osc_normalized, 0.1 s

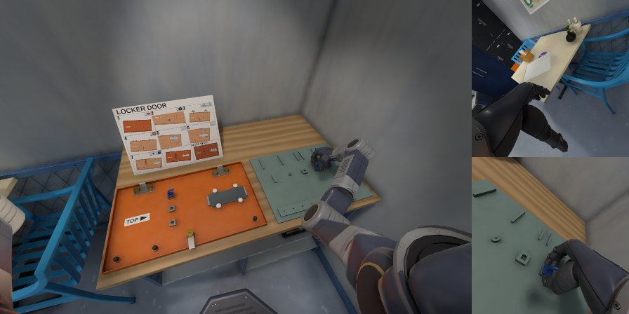R 567 -489 31, 0 0 -100, 100 7 0, 19, tips 15 29 124, 23 63 125, 6 64 124, -10 40 64, -21 39 58. L 110 604 223, 0 0 -100, -43 -90 0, 96, tips 15 12 123, 21 -106 124, 4 -106 125, -13 -107 122, -28 -104 102. Base. Camera 112 -15 667, 67 -13 -73, -19 -98 0

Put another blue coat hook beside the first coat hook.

[-0.002, 0.006, 0.034, 0.000, 0.000, 0.000, 0.91, 0.000, 0.000, 0.000, 0.000, 0.000, 0.000, 0.000, 0.000, 0.000, 0.000, 0.002, -0.012, 0.004, 0.000, -0.011, 0.000, 0.000, 0.000, 0.000, 0.000, 0.000, -1.00, 0.000, 0.000, 0.000, 0.000, 0.000, 0.000, 0.000, 0.000, 0.000, 0.000, 0.000, 0.000, 0.000, 0.000, 0.000, 0.000, 0.000, 0.000]
